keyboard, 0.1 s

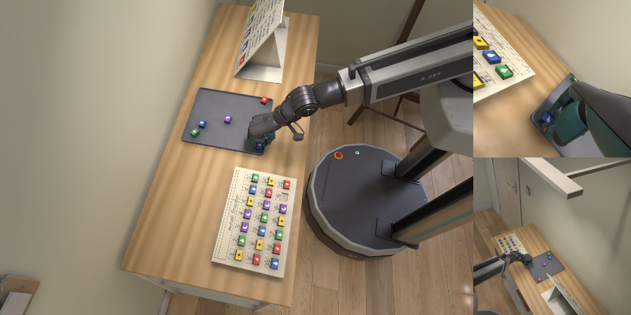R 85 828 518, 0 100 0, -100 0 -1, 4, tips 15 31 122, 16 64 122, 6 36 87, -9 31 78, -19 33 70. Base. Camera 855, 1 87 49, 100 -1 0

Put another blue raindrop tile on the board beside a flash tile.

> x3 thumb 1 6 -2 index 1 -4 -1 ring -1 0 -2 little 1 0 -1
